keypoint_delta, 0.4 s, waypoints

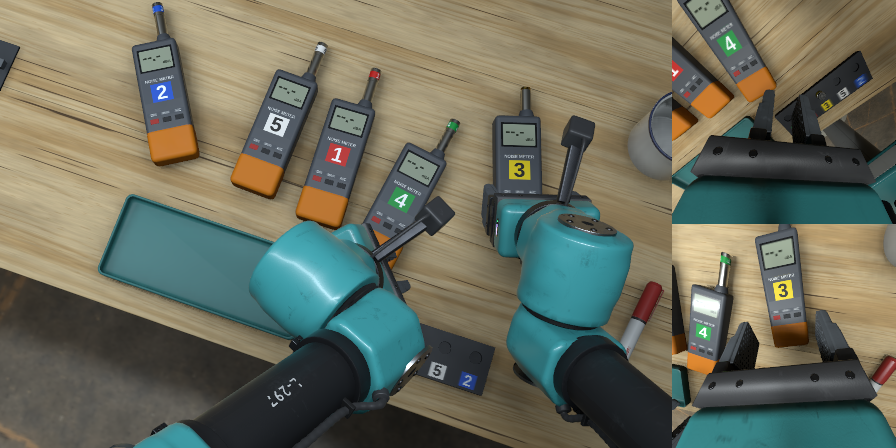R 208 849 202, 1 87 50, 100 1 -3, 71. L 50 828 120, 37 91 16, 40 0 -92, 25. Camera 920, 0 98 21, 100 0 0

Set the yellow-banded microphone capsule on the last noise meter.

L491494489499495454535496461
